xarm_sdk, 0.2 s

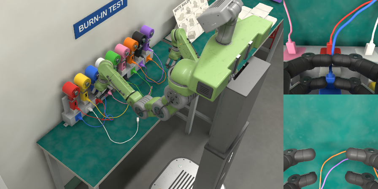R 420 -341 111, 1 0 -100, 0 100 0, 38, tips 19 -27 130, 18 27 130, -18 27 130, -18 -28 130. L 630 133 102, 24 0 -97, 1 100 0, 0, tips 19 7 130, 18 -6 129, -18 -12 131, -18 12 132. Base. Camera -344 1065 1531, 40 -55 -73, -79 -61 3
right.set_servo_cartesian([420.0, -340.9, 111.4, -179.9, 0.3, 179.8])
right.set_gripper_position(255)
right.move_thumb(18.7, -26.7, 130.4)
right.move_index(18.4, 27.1, 130.5)
right.move_middle(-18.4, 27.5, 130.3)
right.move_ring(-18.4, -27.6, 130.3)
left.set_servo_cartesian([629.7, 132.9, 102.3, 179.9, 13.7, 179.4])
left.set_gripper_position(0)
left.move_thumb(19.0, 7.5, 130.0)
left.move_index(18.4, -5.9, 128.7)
left.move_middle(-18.4, -11.8, 131.5)
left.move_ring(-18.4, 11.7, 131.6)
base.move(0.0, 0.0, 0.0)

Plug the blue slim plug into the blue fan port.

right.set_servo_cartesian([422.3, -341.0, 110.3, -179.9, 0.1, 179.8])
right.move_thumb(18.6, -27.4, 130.1)
right.move_index(18.4, 26.9, 130.4)
right.move_middle(-18.4, 27.8, 130.5)
right.move_ring(-18.4, -27.4, 130.3)
left.set_servo_cartesian([642.3, 133.7, 104.5, 179.8, 13.8, 179.2])
left.set_gripper_position(2)
left.move_thumb(18.7, -13.2, 112.5)
left.move_index(18.4, 23.1, 102.5)
left.move_middle(-18.4, 23.3, 99.8)
left.move_ring(-18.4, -23.2, 100.2)
base.move(0.2, 0.0, 0.0)
